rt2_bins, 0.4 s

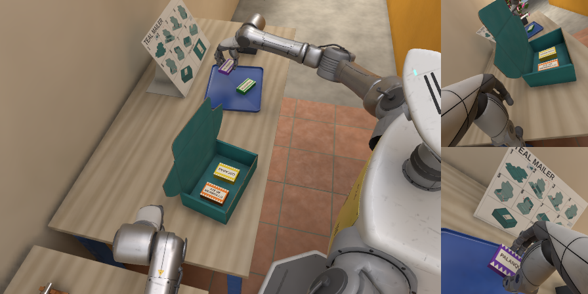R 756 -566 109, 0 -1 -100, 100 3 0, 45, tips 13 19 134, 25 80 135, 7 81 135, -12 80 132. L 533 205 138, 0 0 -100, -59 81 0, 28, tips 15 -20 122, 16 -82 124, 7 -47 80, -11 -44 71. Base. Camera 194 414 957, 33 -53 -78, -87 -50 -3

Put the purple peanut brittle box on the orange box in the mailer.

0 73 169 143 128 127 171 180 128 128 128 128 128 128 128 128 128 128 128 128 128 128 128 128 128 128 184 128 128 128 128 128 128 128 128 128 128 128 128 128 128 128
